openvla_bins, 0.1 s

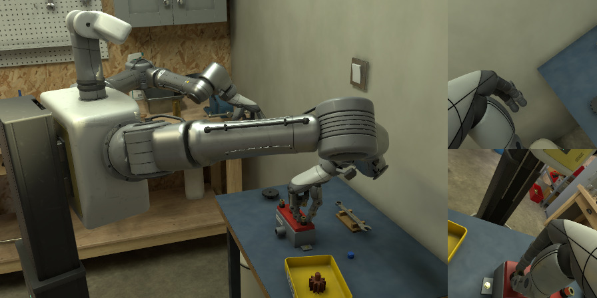R 213 182 1161, 4 93 36, -99 -1 15, 0, tips 17 38 134, 18 62 136, 7 47 72, -11 44 63. L 85 -55 1502, 4 93 37, -96 13 -24, 69, tips 12 -8 134, 25 -93 136, 7 -93 135, -11 -43 71. Base. Camera 692, -4 -93 -37

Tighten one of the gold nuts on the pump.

128 128 128 129 164 143 0 128 126 129 128 129 128 128 128 127 128 128 128 128 128 128 128 128 128 169 128 128 128 128 128 128 128 128 128 128 128 128 128 128 128
